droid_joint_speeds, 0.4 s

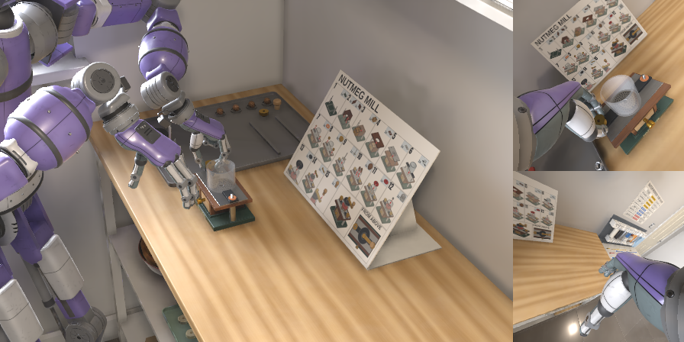R joints 89 50 -61 124 -122 95 -116, 457 -154 315, 0 0 -100, 100 0 0, 96, tips 15 -12 123, 21 106 124, 4 106 125, -13 107 122. L joints 78 74 -103 135 20 -79 107, 346 284 91, 0 0 -100, -88 -48 0, 19, tips 17 -30 124, 23 -64 125, 6 -65 125, -10 -42 56. Torso joints 516. Base. Camera 1050 -1220 1120, -31 79 -54, 93 36 0

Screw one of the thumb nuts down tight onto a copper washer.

[0.00, 0.00, 0.00, 0.00, 0.00, 0.00, 0.00, 0.00, 0.000, 0.000, 0.000, 0.000, 0.000, 0.000, 0.000, 0.000, 0.000, 0.000, 0.000, 0.000, -0.04, 0.10, 0.04, -0.01, -0.03, 0.23, -0.24, 0.77, 0.000, 0.034, 0.010, 0.003, -0.016, 0.003, 0.000, -0.019, 0.005, 0.000, 0.003, 0.003, 0.000, 0.000, 0.000, 0.000]
